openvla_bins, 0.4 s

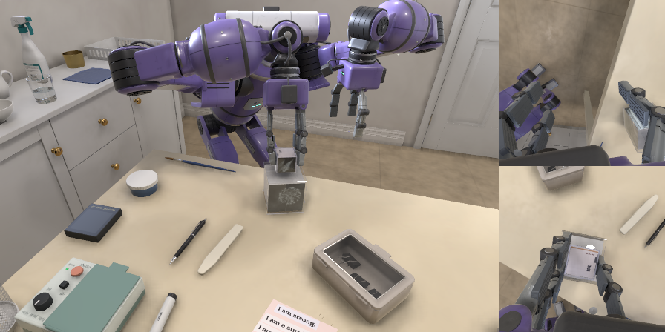R 81 -25 725, 3 99 16, -100 3 -4, 44. L 270 -116 861, 0 83 55, 7 55 -83, 112. Camera 1274, 0 -83 -55

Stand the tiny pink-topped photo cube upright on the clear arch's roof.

128 132 131 128 128 128 131 128 128 128 128 128 128 223
